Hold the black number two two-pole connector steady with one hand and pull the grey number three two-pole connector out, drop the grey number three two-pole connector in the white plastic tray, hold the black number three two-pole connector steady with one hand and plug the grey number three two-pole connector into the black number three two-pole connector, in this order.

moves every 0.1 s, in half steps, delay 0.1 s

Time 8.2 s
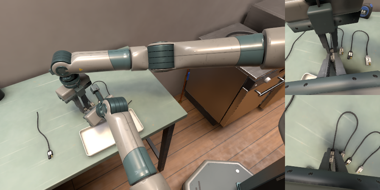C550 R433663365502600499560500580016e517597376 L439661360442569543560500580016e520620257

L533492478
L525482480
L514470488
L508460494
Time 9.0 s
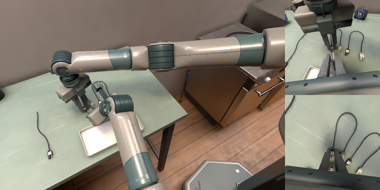C550 R432663366500600500560500580016e517597377 L444653357443571542560500580016e518619252

L502496499
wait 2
R506496498500500500512 L507494496
L513490491
L525482483500504500500
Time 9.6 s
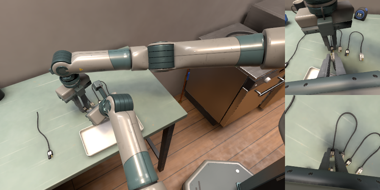C550 R432663366500600500560500580028e518597377 L444653357443571542560500580016e518619252

R503494498 L535478477500506500500
R503486498 L547480466502510499500
R505476497 L556486462502512499500
R510468501500504500500 L561498459500512500500
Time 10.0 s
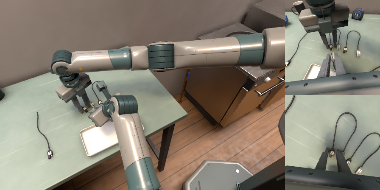C550 R432662366500600500560500580028e517597377 L450650353445570545563500578016e518621244

R518464505500510500500 L563508460500512500500
R529466514500520500500 L558520464499512498500
R542474523500528500500 L551528468499510498500
R552482528500536500500 L538532477
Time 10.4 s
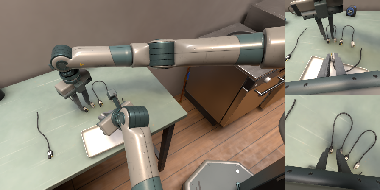C550 R435657368500600500565500576028e520599384 L460651347448570549568500573016e520625234

R560490532499540498500 L525536483500504500500
R559492530499540498500 L512532492
R552494528499536498500e530516555 L507526496
R539496519499528498500 L503522498
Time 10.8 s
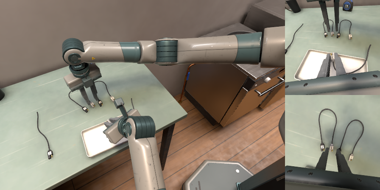C550 R444655373500600500581500559028e526605396 L464657344449570550570500571016e522629231

R529496514499518498500 L503516498
R516500506499510498500
L502512496
hold
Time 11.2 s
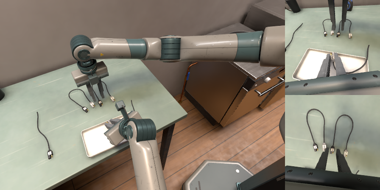C550 R449655375500600500587500550028e528606400 L464658344449569550570500571016e523630231

hold
L502510499
hold
hold
hold
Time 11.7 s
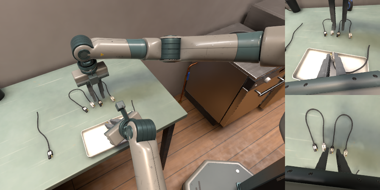C550 R449655375500600500587500549028e528606400 L464658344449570550570500571016e523630231

R499498498
hold
hold
R501498497
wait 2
L502498499500500500500
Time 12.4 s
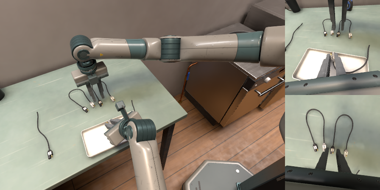C550 R448655375500600500587500549028e528605399 L464658344449570550570500571016e523630231

hold
hold
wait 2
L503498498
hold
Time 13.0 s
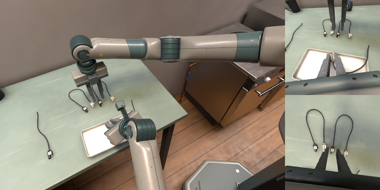C550 R448655375500600500587500549028e528605399 L464658344449570551570500571016e523630231

L502498499
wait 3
L503498498
hold
L502498499500500500516
hold
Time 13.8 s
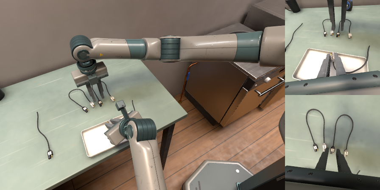C550 R448655375500600500587500549028e528605399 L465658344449570550570500571032e523630231

hold
L501500497
L501508497499500498500
L501506497
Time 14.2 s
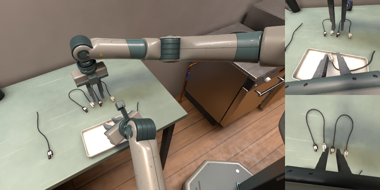C550 R448655375500600500587500549028e528605399 L464658344449570550570500571032e523630231

L501498497
L502482496
L504470495
L505462497
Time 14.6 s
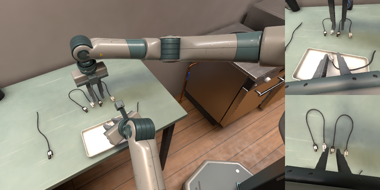C550 R448655375500600500587500549028e528605399 L464657344450571550570500571032e522629231

L505460497
L505466497
L504476495
L502484496
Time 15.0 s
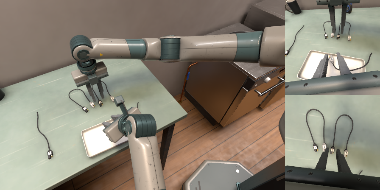C550 R448655375500600500587500549028e528605399 L465651344450570550570500571032e521627231

L502492496
hold
hold
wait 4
R503502501 L501500497502498503494
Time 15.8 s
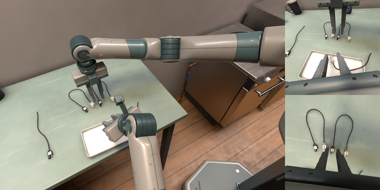C550 R448655375500600500587500549028e528605399 L465651343450570550570500571032e520626231

R503508501 L499500498504494507500
R504520502 L494500499509488511500
R506528501501500502500 L492500498513484515500
R506530501 L489508498514484517500
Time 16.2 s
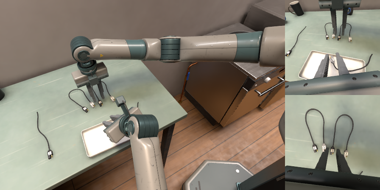C550 R448657376500600500587500549028e529607400 L464651343445567550567500574026e523630231

R504526499 L492514498514484517500e520530494
R503520501 L494524499e493488483
R503514501 L497528499506492508500e463440474
R502506499 L499530498e452418475
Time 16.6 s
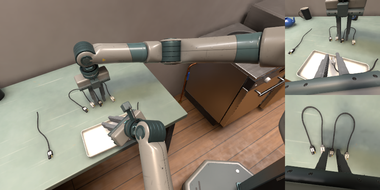C550 R449662376500600500587500549028e530609400 L463654344435558549561500580026e523630228

L501530494e454420482
L501522494e468438488
L502512496e477454494
Le487474499
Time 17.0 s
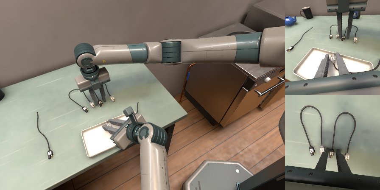C550 R449663376500600500587500549028e530609400 L462659343434557549559501580026e517619226

L502502496
hold
hold
L502498499
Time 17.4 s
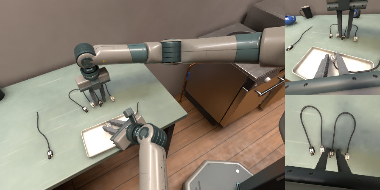C550 R449663376500600500587500549028e530609400 L462660343434557549560500580026e516617226

R502498499500500500472 L502498499500500500474
L500498500
R502498499502500499500 L500498500502500499500
hold
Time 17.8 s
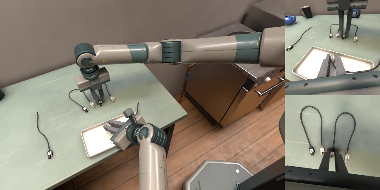C550 R449663376500600500587500549016e530609400 L462660343434557549560500580016e516617226

hold
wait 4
R502494496 L502494499
R502490496 L502488499
R502486496 L502474499500502500500
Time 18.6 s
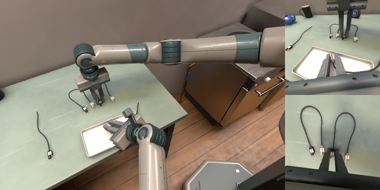C550 R449662376500600501587499549016e529609399 L462659343434557549560500580016e516617226

R501484497 L501462502500504500500
R501484497 L498450508500508500500
R501486497 L495446518500514500500e479452502
L491450530500522500500
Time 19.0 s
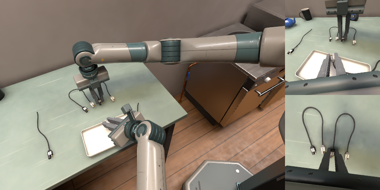C550 R448660376500600501587500549016e529608399 L461652345436557552563500578016e514612226

L490458538500530500500
L486474548502536499500
L487490552502540499500
L486508555502542499500
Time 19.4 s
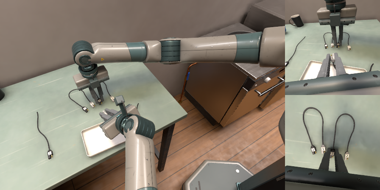C550 R448660376500600501587499549016e529608399 L459647353448558563577499564016e510603227

L485520553502542499500e482442538
L486530548500536500500
L487538538500530500500
L491538530500520500500
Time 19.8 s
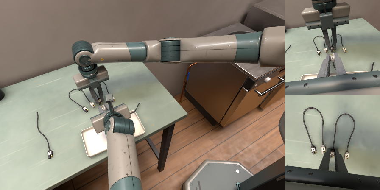C550 R448660376500600501587499549016e529607399 L456652362464558573589499545016e508594234

L490532521501512502500
L492520517
L493512514
L496504512
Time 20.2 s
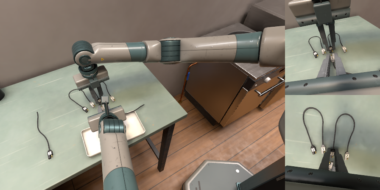C550 R448660376500600501587499549016e529607399 L454657366467557575591499540016e508593239

L498500508
L502498503
hold
hold
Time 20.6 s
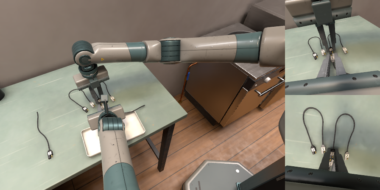C550 R448660376500600501587499549016e529607399 L453658367467557575591499541016e508593241

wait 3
L506496498
hold
hold
L505498497
hold
hold
L504500499500496500500e502504506
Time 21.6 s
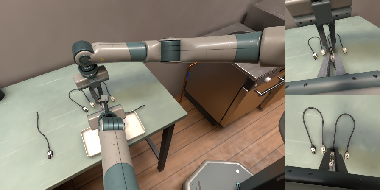C550 R448660376500600501587499549016e529607399 L454658367467557575591499541016e508593241

L503500501499492503500e503514505
L499498503499490503500
L497496507501492504500
R502496496 L496496508501494502500
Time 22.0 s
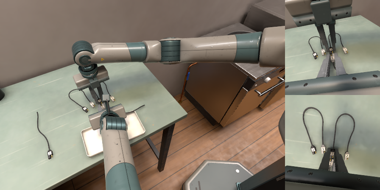C550 R448660376500600501587499549016e529608399 L453658367463557573590500544016e508596241

R506496494 L497498509
R506496491 L496498512
R507496488 L496496515
R507496486 L492496517
